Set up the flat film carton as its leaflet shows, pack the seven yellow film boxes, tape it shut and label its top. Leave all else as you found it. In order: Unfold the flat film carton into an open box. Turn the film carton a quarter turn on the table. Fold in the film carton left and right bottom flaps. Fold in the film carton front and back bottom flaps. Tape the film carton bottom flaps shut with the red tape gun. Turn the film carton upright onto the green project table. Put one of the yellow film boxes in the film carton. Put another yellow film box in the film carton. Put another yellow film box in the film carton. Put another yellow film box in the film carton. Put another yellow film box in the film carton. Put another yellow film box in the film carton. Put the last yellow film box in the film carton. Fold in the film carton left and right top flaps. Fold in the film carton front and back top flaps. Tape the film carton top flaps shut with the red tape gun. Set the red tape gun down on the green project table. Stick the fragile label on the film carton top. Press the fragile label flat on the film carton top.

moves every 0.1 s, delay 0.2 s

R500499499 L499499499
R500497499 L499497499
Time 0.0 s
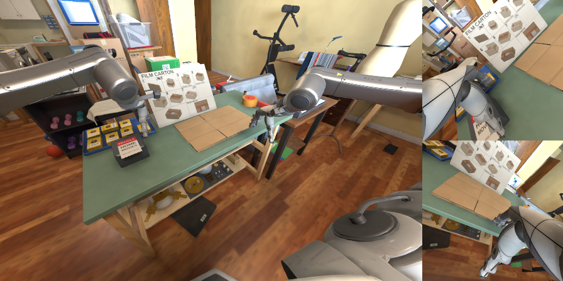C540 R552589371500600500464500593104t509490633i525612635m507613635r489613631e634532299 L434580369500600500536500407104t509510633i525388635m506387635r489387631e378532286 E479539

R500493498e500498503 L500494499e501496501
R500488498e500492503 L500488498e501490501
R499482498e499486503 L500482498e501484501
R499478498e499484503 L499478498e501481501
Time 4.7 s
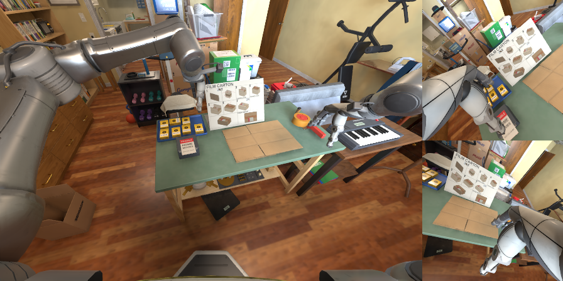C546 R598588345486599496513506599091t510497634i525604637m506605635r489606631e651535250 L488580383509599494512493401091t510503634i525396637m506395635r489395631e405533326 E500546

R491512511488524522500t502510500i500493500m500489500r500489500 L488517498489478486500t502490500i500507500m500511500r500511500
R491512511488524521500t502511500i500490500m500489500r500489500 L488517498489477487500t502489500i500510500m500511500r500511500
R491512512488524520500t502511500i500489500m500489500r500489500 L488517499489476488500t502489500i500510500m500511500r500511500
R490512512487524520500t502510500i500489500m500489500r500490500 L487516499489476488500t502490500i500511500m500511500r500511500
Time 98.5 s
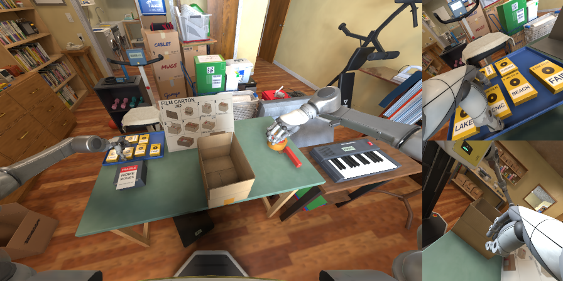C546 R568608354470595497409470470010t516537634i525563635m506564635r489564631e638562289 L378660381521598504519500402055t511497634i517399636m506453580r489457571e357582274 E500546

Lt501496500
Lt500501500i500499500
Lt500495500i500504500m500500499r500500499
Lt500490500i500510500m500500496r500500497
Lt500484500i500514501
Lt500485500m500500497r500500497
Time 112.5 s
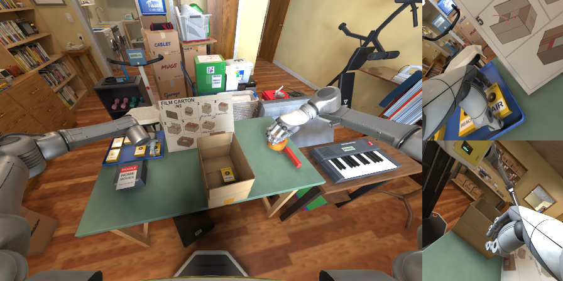C546 R568608353470595497409470470010t516537634i525563635m506564635r489564631e638562288 L416660389497600499518500402051t511496634i516404635m507453579r489457570e372572302 E500546

Lt500484500m500500497r500500497
L500498499t500484500m500500497r500500497
L500492499t500484500m500500497r500499497
L500483499t500485500m500500497r500499497
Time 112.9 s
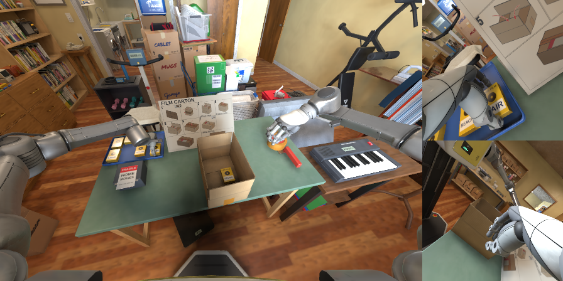C546 R568608353470595497409470470010t516537634i525563635m506564635r489564631e638562288 L416660389497600499518500402050t511495634i517404635m507453575r489457566e372572302 E500546

L499471499t500485500m500500497r500499497
L499460499t500484500m500500497r500499497
L500458499t500484500m500500497
L500466499t500484500m500499497r500499499
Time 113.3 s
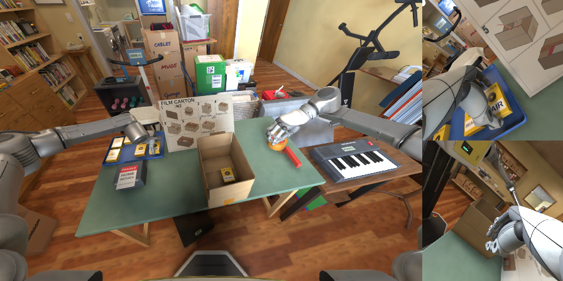C546 R568608353470595497409470470010t516537634i525563635m506564635r489564631e638562288 L416652388497600500518500402050t511495634i517404635m507452571r489455562e370566301 E500546

L500479499t500485500r500499499
L500490499t500485500
L500497499t500485500
Lt500484500
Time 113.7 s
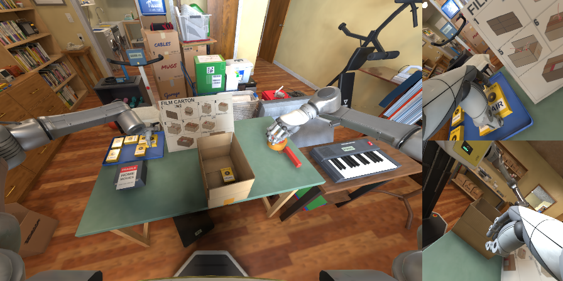C546 R568608353470595497409470470010t516537634i525563635m506564635r489564631e638562289 L416641388497600499518500402051t511495634i517404635m507452568r489454560e368561300 E500546

Lt500484500
Lt500484500
L502498498t500485499
L510492494t500485499
L521483488t500485500
L534473480500499500500t500485500
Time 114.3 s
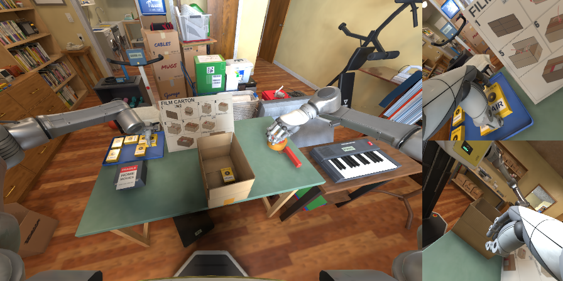C546 R568608353470595497409470470010t516537634i525563635m506564635r489564631e638562288 L417640388497600499518500402051t511495634i517404635m507451568r489454560e368560300 E500546

L544466474499499499500t500485500
L550461472t500484500
L551461472498500500500t500484500
L550461472t500484500
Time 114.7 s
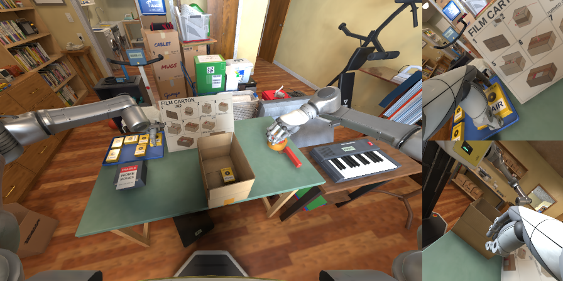C546 R568608353470595497409470470010t516537634i525563635m506564635r489564631e638562288 L431629380498600499519500402051t511495634i517404635m507451568r489454560e370555303 E500546

L550462471498499500500t500485500i500515500
L550462471t500485500
L551464470498499500500t501485500
L552473468t500484500i501515500
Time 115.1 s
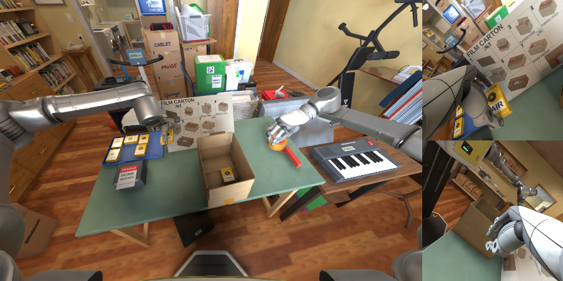C546 R568608353470595497409470470010t516537634i525563635m506564635r489564631e638562288 L452614369498600498520499402051t511495634i516404635m507451568r489454560e379549312 E500546

L554483464498499500500t500484500
L555492462t500484500
L556496461498499500500t500484500
Re498501503 L555499462t500485500e558493525
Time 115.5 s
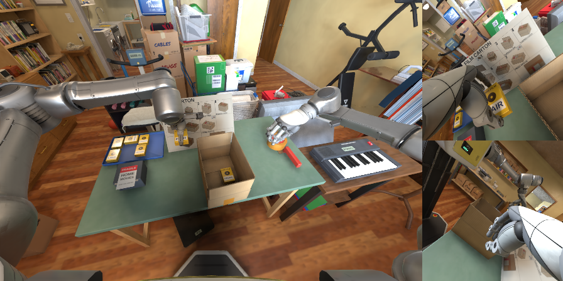C546 R568608353470595497409470470010t516537634i525563635m506564635r489564631e638562289 L473604355498600497521497402051t511495634i516404635m507451568r489454560e395547323 E500546

L551500466498500500500t500485500e559476520
L544503477t500484500e553472514
L536507488t500484500e543484509
L522519496t500484499e527505506
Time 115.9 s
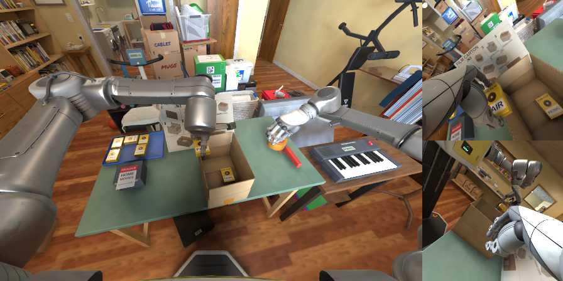C546 R567608353470595497409470470010t516537634i525563635m506564635r489564631e638562288 L495604341498600495522496402051t511495634i516404635m507451568r489454560e419540331 E500546

L509532499t500485499e513519503
L500545500t500485499
L498554499500500499500t500485500
L499556499t500485500
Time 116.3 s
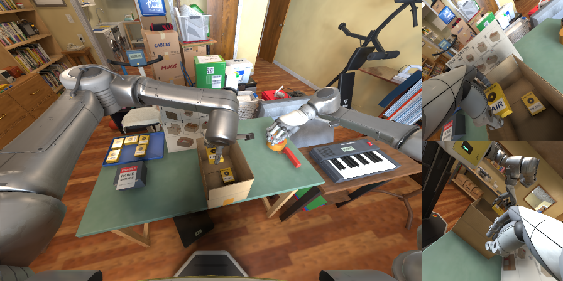C546 R567608354470595497409470470010t516537634i525563635m506564635r489564631e637562289 L503614340498600494522495403051t511495634i516404635m507451568r489454560e427545333 E500546

L500559498t500485500
L499560498t500484500
L498558499t500484500
L498548499t500484500e503534494
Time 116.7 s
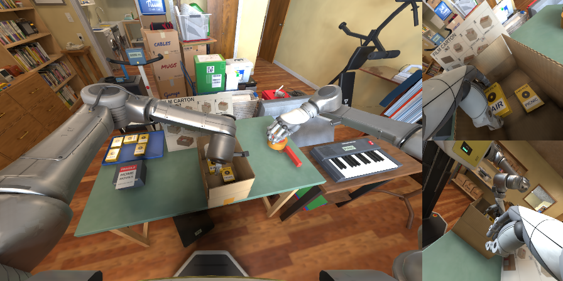C546 R567607353470595497409470470010t516537634i525563635m506564635r489564631e638561289 L503637340498600494522494403051t511495634i516404635m507451568r489454560e429559333 E500546

L499536499t500485500e503528494
L499523499t500485500
L499515499t500488500i501511500
L499505499t500496500i500504500
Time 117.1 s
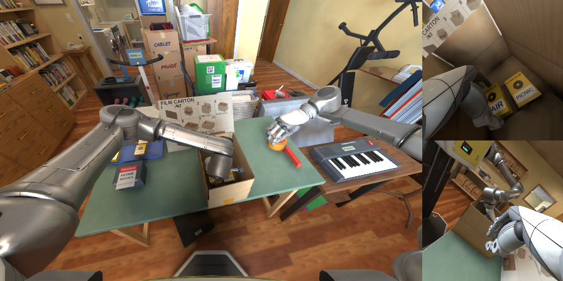C546 R567608353470595497409470470010t516537634i525563635m506564635r489564631e638562288 L503657340498600494522494403051t511495634i516404635m507451568r489454560e431571331 E500546

L499501499t500501500i500499500
hold
Lt500501500i500499500
hold
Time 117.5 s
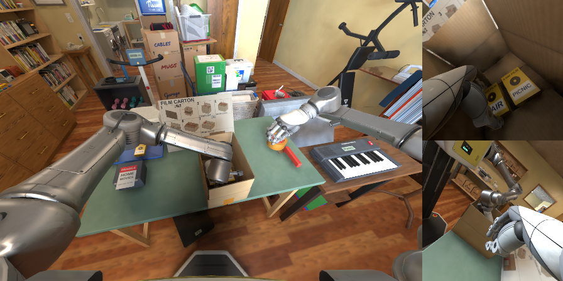C546 R567608353470595497409470470010t516537634i525563635m506564635r489564631e637562289 L503659340499600494522495403053t511496634i517402635m507451568r489454560e431572331 E500546

Lt500503500i500497500
Lt499506500i500494500m500501504r500501503
Li500494500m500501506r500502506
Lm500500506r500503507
